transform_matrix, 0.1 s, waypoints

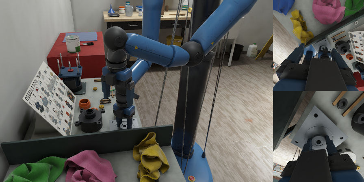R 403 -177 60, 0 0 -100, 1 -100 0, 47. L 538 -108 316, 0 0 -100, 0 -100 0, 94. Base. Camera 1057 275 724, -74 -44 -50, -51 86 1
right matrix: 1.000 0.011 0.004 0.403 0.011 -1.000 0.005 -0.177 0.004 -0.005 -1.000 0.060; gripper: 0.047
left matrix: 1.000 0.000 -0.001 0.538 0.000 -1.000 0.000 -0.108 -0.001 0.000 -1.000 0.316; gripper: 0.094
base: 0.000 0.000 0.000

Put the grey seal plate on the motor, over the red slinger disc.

right matrix: 1.000 0.011 0.003 0.400 0.011 -1.000 0.004 -0.185 0.003 -0.004 -1.000 0.087; gripper: 0.039
left matrix: 1.000 0.000 0.000 0.538 0.000 -1.000 0.000 -0.108 0.000 0.000 -1.000 0.316
